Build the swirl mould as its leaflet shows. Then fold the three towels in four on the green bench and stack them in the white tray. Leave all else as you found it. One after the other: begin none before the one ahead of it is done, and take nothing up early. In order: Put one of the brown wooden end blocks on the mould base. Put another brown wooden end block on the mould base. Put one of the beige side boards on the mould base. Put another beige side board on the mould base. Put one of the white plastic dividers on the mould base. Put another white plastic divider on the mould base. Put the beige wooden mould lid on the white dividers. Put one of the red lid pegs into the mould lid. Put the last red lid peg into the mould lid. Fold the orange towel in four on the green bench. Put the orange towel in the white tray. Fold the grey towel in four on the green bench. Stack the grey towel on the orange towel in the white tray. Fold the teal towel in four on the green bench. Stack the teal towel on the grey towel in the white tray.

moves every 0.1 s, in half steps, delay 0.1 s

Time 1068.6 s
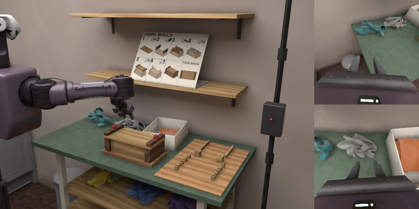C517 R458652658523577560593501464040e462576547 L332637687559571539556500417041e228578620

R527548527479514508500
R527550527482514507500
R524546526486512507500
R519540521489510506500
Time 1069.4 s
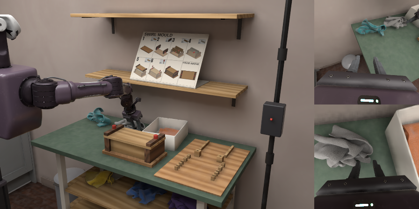C517 R468671670522591536585500448037e447583574 L332637687559571539555500417041e228578619

hold
hold
hold
hold
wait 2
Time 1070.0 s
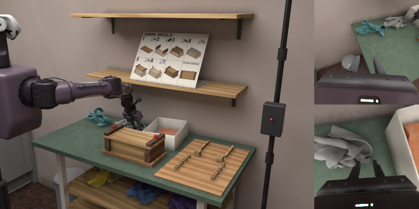C517 R468671670522591536585500448037e447583574 L332637687559571539555500417041e228578619

hold
R503504497500502500497
R504510500503504499500
R504516502505506498500
R505518502506508496500
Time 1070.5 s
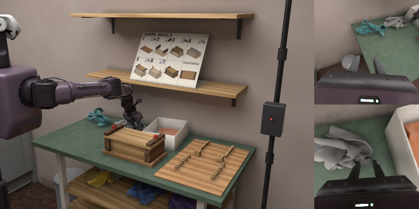C517 R468673671523590536585500447037e447584575 L332637687559571539555500417041e228578619

R505520504504510495500
R505520504504510495500
R505514502505506498500
R503508499503504499500
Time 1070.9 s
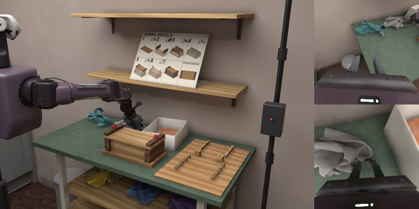C517 R469677672528588538581500441034e445588576 L332637687559571539555500417041e228578619

hold
hold
hold
R502500496
R502502496
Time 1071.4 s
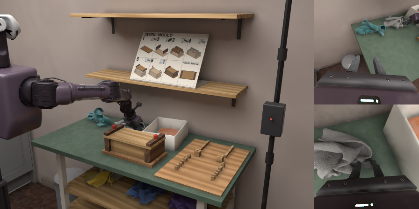C517 R470678673529588538579500439034e444589576 L332637687559571539555500417041e228578619

R499504497
R499504497
R500502496502500501493
hold
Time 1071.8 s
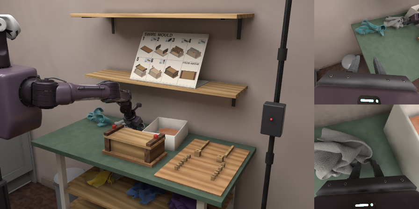C517 R470679673529588538580500439034e444589577 L332637687559571539555500417041e228578619

R500500496500500500500
hold
R502500496
R502502496
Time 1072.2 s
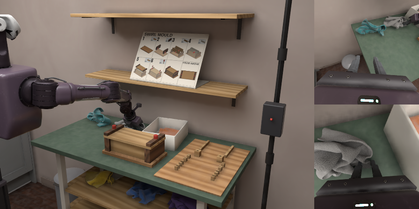C517 R470679673529588539580500439027e444589576 L332637687559571539555500417041e228578619

R502504496500500500496
hold
R502504495500500500497
hold
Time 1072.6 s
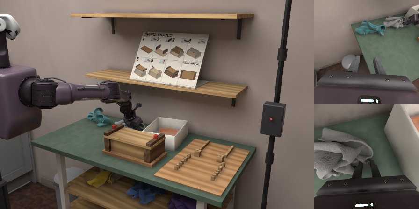C517 R469680673529587539580501440021e444589576 L332637687559571539555500417041e228578619

hold
R502506495
R502506495498500499497
hold
hold
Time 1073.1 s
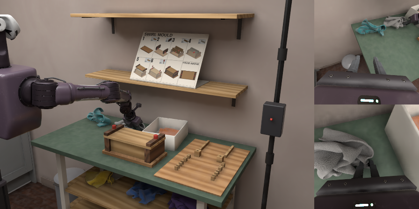C517 R469680673529587539580501440018e444590577 L332637687559571539555500417041e228578619

hold
R505506493498502499496
hold
R506504492498500499497
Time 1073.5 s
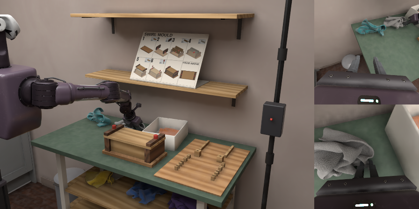C517 R469680673529588539580501440015e444590577 L332637687559571539555500417041e228578619

hold
R506506492498502499497
hold
hold
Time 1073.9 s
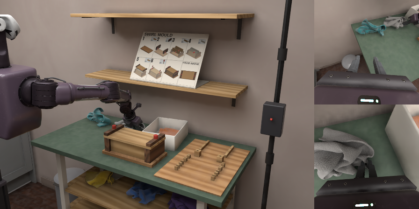C517 R469680673529588539580501439010e444590577 L332637687559571539555500417041e228578619

hold
R506506492499500497497
hold
R503506493500500500500
hold
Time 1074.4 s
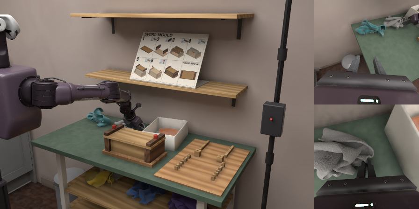C517 R469680673529587539580500439006e444590577 L332637687559571539555500417041e228578619

hold
hold
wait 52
R499488488 L502498495501506498500
R492468483501496498500 L503498493501512494500
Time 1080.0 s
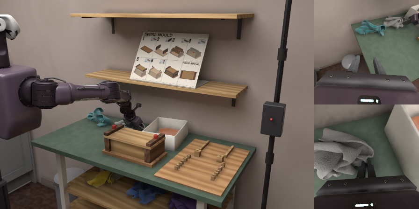C517 R469680673529587539580501440006e444590576 L332637687559571539555500417041e228578619

R483446484504494495495 L502496490503518488500
R476434481504494495500 L502496486504522486500
R467432477506490496500 L502496486502524486500
R462436477506486496500 L501498487502524486500
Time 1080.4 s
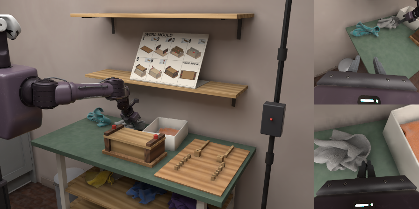C517 R466669670530586542582500442005e451583570 L332637686569566532544497410041e226580616

R459440478506486496500 L504498486502524486500
R459446478508488497500 L505498489504522486500
R474468484505492498500 L503498493501514492500
hold
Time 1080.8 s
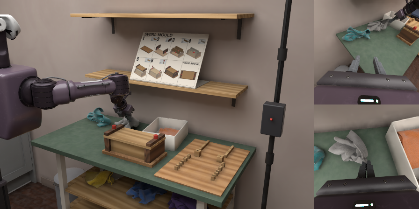C517 R458657666528583549587500450003e457577561 L333637684579558521528495404041e226581615

hold
hold
hold
L500498496
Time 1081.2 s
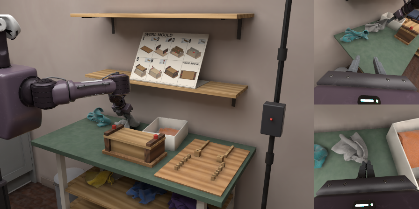C517 R456655665528582550588500452003e457577560 L333637683581556517525495403041e226580616

L501498494
hold
hold
hold
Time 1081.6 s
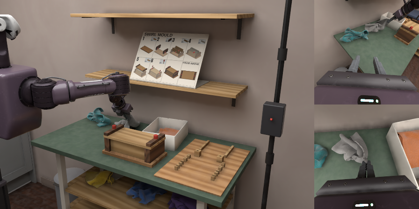C517 R456655665528582550588500452003e457577560 L333637683581556517525495403041e226580615

R476472490504492500500 L501500494503510493500
R453448482507486499500 L502500490506520487500
R449440478508484497500 L502498486504522486500
R451442478508484497500e509474480 L504496486502524486500
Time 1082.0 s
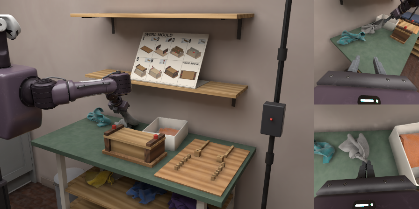C517 R449648663525580555591501458003e459575557 L333637682586551511515496401041e226580616

R455442478508486497500 L506496487502524486500
R459440480510486498500 L503498488504524486500
R459440480512484499500 L504498486504524486500
R459436480512484497500 L505498485502524486500
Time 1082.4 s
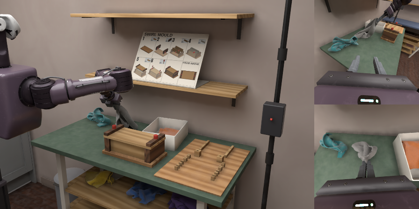C517 R440636659521576562594501467003e461570550 L334637680591542497498497400041e228579620

R461436481512486497500 L504498486501522487500
R462436483512486497500 L502498490502518490500e520502529
R461436485512484499500 L503498493503514493500
R463434484513484499500 L503498493502510495500
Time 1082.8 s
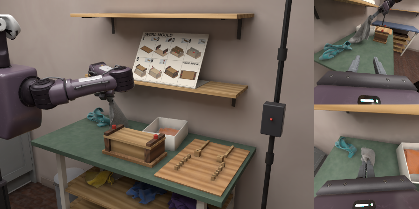C517 R430621655515568572598501480003e462567543 L335637678592533481480499402041e232578625

R466432483514486497500 L502496495
R467430486514486497500e502482477
R469430486513484499500
R471430487513484499500
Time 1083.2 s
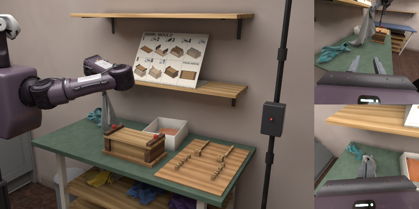C517 R423607652508561579599501489003e463563537 L335637677592531478477501403041e233578627

R474430489513486499500
R478428490515486500500
R478426490517486501500
R478426490517486501500
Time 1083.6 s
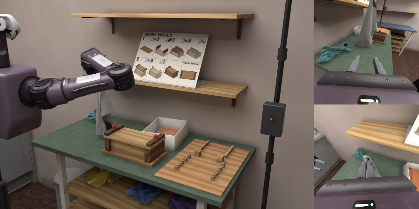C517 R417590650498551586600501502003e464562531 L335637677592531478477501403041e233578627

R478426490515486500500
R482426492514486502500e497490481
R485432494514488502500
R489440495513490501500
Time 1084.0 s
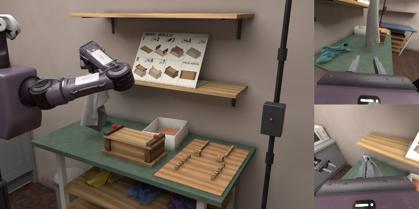C517 R413576649490542590599501511003e463560527 L335637677592531478477501403041e233578627

R493456495508492501500
R495470496506494501500
R497484497
hold
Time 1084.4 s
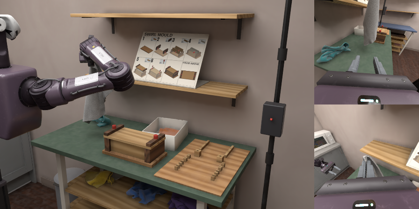C517 R411566648484535592599501517003e463560525 L335637677592531478477501403041e233578627

R500498496502500501500
hold
hold
hold
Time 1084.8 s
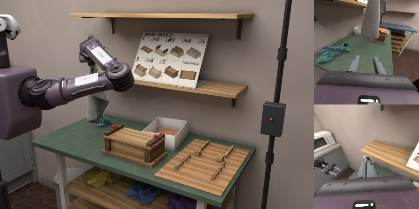C517 R411565648484534593599501517003e463560524 L335637677592531478477501403041e233578627

hold
L500498500
hold
hold
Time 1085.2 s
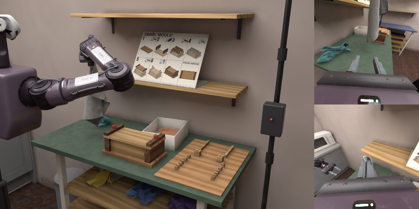C517 R411565648484534593599501517003e463560524 L335637678592531478477501403041e233578627

hold
hold
hold
hold
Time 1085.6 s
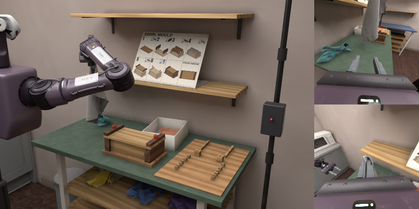C517 R411565648484534593599501517003e463560524 L335637678592531478477501403041e233578627

hold
hold
hold
hold
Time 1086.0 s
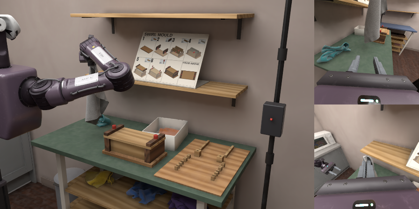C517 R411565648484534593599501517003e463560524 L335637678592531478477501403041e233578627

hold
hold
hold
hold
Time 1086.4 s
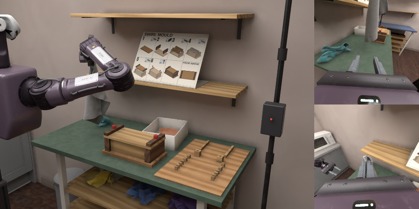C517 R411565648484534593599501517003e463560524 L335637678592531478477501403041e233578627

hold
hold
hold
hold
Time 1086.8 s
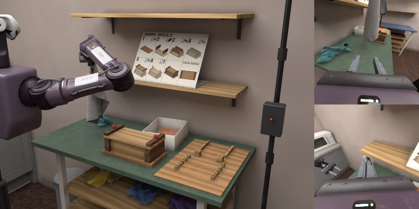C517 R411565648484534593599501517003e463560524 L335637678592531478477501403041e233578627

hold
hold
hold
hold
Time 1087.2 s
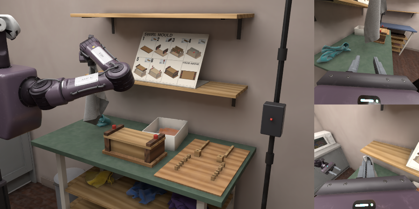C517 R411565648484534593599501517003e463560524 L335637678592531478477501403041e233578627

hold
hold
hold
hold
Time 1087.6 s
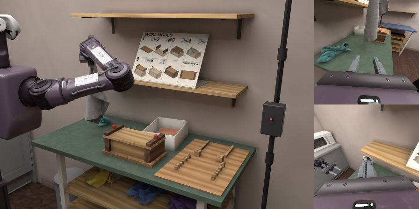C517 R411565648484534593599501517003e463560524 L335637678592531478477501403041e233578627

hold
hold
hold
hold
